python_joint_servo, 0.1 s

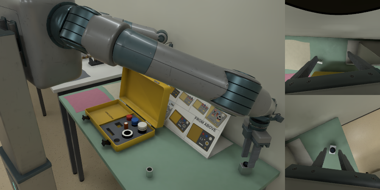R joints 55 65 -82 71 -96 62 -131, 547 -621 71, 0 -1 -100, -68 -73 0, 49. L joints 78 8 -95 58 83 -78 52, 722 28 176, 0 0 -100, 0 -100 0, 128. Torso joints 912. Base. Camera -258 -808 743, 62 63 -47, 71 -70 1
right.servo_j([0.962, 1.141, -1.438, 1.235, -1.682, 1.085, -2.288])
right.gripper.move(0.049)
left.servo_j([1.357, 0.141, -1.663, 1.018, 1.450, -1.356, 0.901])
left.gripper.move(0.128)
torso.move(0.912)
base.move(0.000, 0.000, 0.000)

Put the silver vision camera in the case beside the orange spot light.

right.servo_j([0.948, 1.125, -1.439, 1.208, -1.678, 1.070, -2.292])
